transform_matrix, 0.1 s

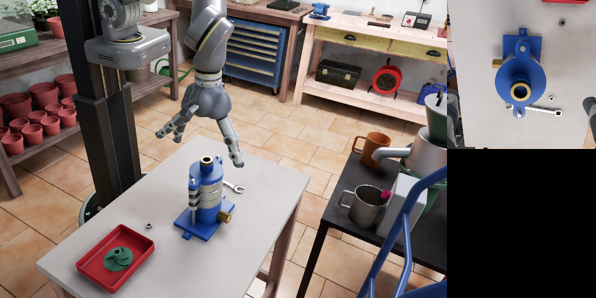R 590 -358 248, 0 0 -100, -100 9 0, 152, tips 0 -92 177, 30 123 159, 0 90 178, -30 124 157. Camera 889 -948 713, -32 75 -58, 90 42 5
matrix: -0.088 -0.996 -0.003 0.590 -0.996 0.088 0.000 -0.358 0.001 0.003 -1.000 0.248; gripper: 0.152; thumb: 0.000 -0.092 0.177; index: 0.030 0.123 0.159; middle: 0.000 0.090 0.178; ring: -0.030 0.124 0.157

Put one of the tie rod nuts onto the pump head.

matrix: -0.088 -0.996 -0.003 0.589 -0.996 0.088 0.000 -0.357 0.001 0.003 -1.000 0.252; gripper: 0.150; thumb: 0.000 -0.085 0.176; index: 0.030 0.125 0.157; middle: 0.000 0.082 0.178
